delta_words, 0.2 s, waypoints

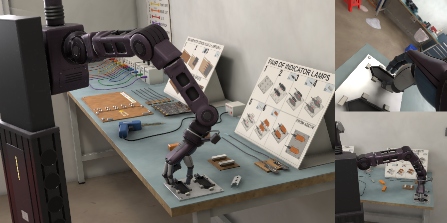R -8 590 1395, 1 100 -3, -96 0 -29, 27, tips 13 18 105, 20 57 105, 5 58 105, -8 35 47, -18 35 43. Base. Camera 615, -2 26 96, 100 7 0

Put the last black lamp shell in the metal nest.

R up 19 open 21t500491500i500512500m500512500r500499503l500498505 B500500500
